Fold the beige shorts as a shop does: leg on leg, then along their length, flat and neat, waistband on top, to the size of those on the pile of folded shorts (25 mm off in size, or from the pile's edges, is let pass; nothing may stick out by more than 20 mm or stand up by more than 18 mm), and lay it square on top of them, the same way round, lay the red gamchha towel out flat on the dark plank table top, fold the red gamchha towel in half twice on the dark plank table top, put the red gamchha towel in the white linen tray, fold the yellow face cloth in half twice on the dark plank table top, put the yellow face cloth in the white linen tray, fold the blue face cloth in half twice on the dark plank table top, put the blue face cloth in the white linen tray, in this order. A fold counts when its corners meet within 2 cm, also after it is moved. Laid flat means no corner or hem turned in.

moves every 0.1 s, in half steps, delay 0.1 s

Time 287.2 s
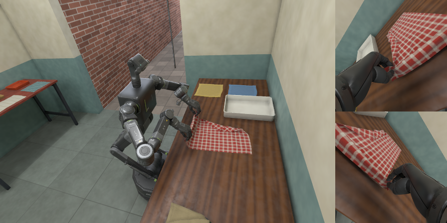C535 R504720478503599490599496488000t517545622i524557625m504552624r488551622l473552609e445684414 L527722544508599507408505539000t515451620i521440625m504441624r487445622l472443609e508705624

R534442489498504492500 L544448486498504492500e523470486
R532440490497502490500 L539448485498502492500
R532440490497502490500 L536448488498502492500
R530440490496502489500 L534448489497502490500
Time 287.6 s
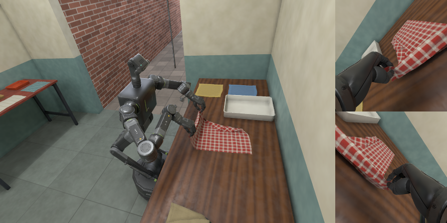C535 R511709476508599488598490486000t517545622i524557625m504552624r488551622l473552609e448679414 L536712541512599506409509541000t515451620i521440625m503441624r487445622l472443609e513699621

R530440490496502489500 L534448489496502487500
R529440491496502487500 L532448490495502485500
R529440491496502487500 L530448490497502484500
R530438490495502485500 L530448490495502485500
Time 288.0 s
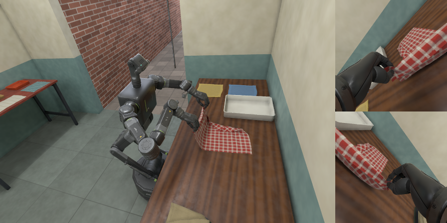C535 R517697473516598485597482485000t517545622i524557625m504552624r488551622l473552609e451674415 L544702539521598503411517542000t515451620i521440625m503441624r487445622l472443609e516695619

R532438490495502485500 L532448488495502485500
R532440490497502484500e507474502 L532448490495502485500
R532440490497500484500 L532448490495502485500
R532442490495500485500 L532448490495500485500
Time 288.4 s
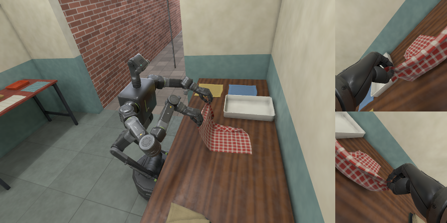C535 R525685471525595483595472484000t517546622i524557625m503552624r488551622l473552609e454670416 L551692536531595500414528543000t515451620i521440625m503441624r487445622l472443609e518691616

R532444490495500485500 L532450490495500485500
R534444489496500487500 L534448489495500485500
R536444488496500487500 L534450489496500487500
R538442488496500487500 L536448488496500487500
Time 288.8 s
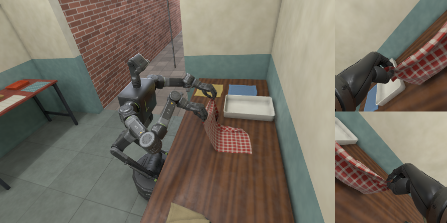C535 R532674469534592480592463485000t517546622i524557625m503552624r488551622l473552609e455666417 L558682534540592497417537542000t515451620i521440626m503441625r487445622l472443609e520687614

R538444488496500487500 L536448488496500489500e511474488
R538444488496500487500 L536448488496500487500e509472489
R538444488496500487500 L536450488496500487500
R538444488496500487500 L536450488496500487500
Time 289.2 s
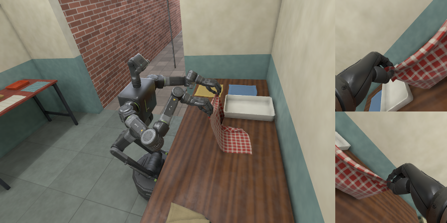C535 R540663466542588477588455486000t517546622i524557625m503552624r488551622l473552609e458662419 L566672531547588495421545541000t515450620i521439626m503441625r487445622l472443609e522682612

R540446487496500487500 L539448490496500489500
R540446487496500487500e512476511 L539448490496500489500
R542446487496500489500 L540448487496500487500
R542446487496500487500 L538450488496500487500
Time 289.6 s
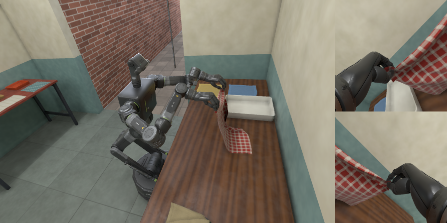C535 R549653463549584475584447488000t517546622i524557625m503552624r488551622l473552609e460658421 L574662529554584493424552540000t515450620i521439626m503441625r487445622l472443609e524678608

R542448487496500487500 L538450488496500487500
R542450487496500487500 L540452487496500487500
R544452486498500486500 L540452487496500487500
R544452486496500487500 L540454487496500487500
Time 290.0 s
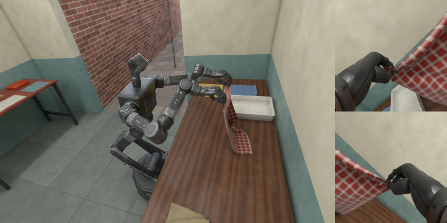C535 R558643460555579473580441489000t517546622i524557625m503552624r488551622l473552609e463655423 L583653526561579491429559538000t515450620i521439626m503441625r487445622l472443609e525674605

R544452486496500487500 L540454487493500485500
R546452485495500485500 L542456487493500485500
R548456485495500485500 L542456487495500485500
R548458485495500485500 L542456487495500485500e504478480
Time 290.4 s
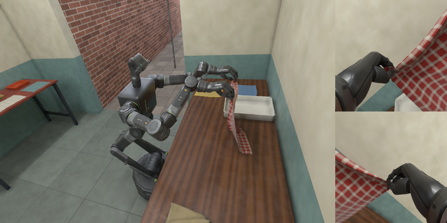C535 R568634457562573471574433491000t517546622i524557625m503552624r488551622l473552609e467653427 L592644523567573488435566536000t515450620i521439626m503441625r487445622l472443609e526671601

R546458485495500485500 L544458486495500485500
R548456485494500483500e517484522 L544458486495500485500
R550456484494500483500 L544456486494500483500
R551458483494500483500 L544456486494500483500
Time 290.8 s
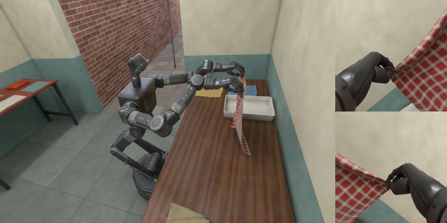C535 R578626454569565468567426493000t517546622i524557625m503552624r488551622l473552609e470651431 L601636520574566486441573534000t515450620i521439626m503441625r487445622l472443609e527667596

R551460483494500483500 L546460485494500483500
R553464483494500483500 L548466485494500483500
R555468482496500482500 L550468486494500483500
R555476482494500483500 L551474483494500483500
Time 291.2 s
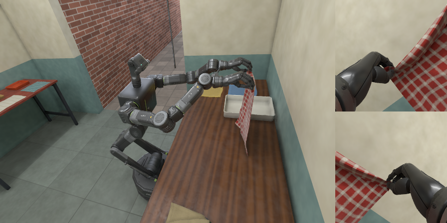C535 R590618450575556466559419496000t517546622i524557625m503552624r488551622l473552609e475648437 L611628517581556484450581531000t515450620i521439626m503441625r487445622l472443609e527664591

R557482482494500483500 L555480482494500483500
R559486481494500483500 L557488482494500483500
R559490481496500482500 L557490482494500483500
R548494485495500485500 L550494484495500485500
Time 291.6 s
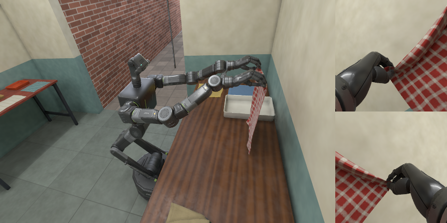C535 R602615446581547465550413499000t517546622i524557625m503552624r488551622l473552609e480648445 L623625513587547482459587529000t515450620i521439626m503441625r487445622l472443609e526662582

R534498489496500489500 L536496488496500489500
R517498493 L517498494
L502496499
R494496502499502498500
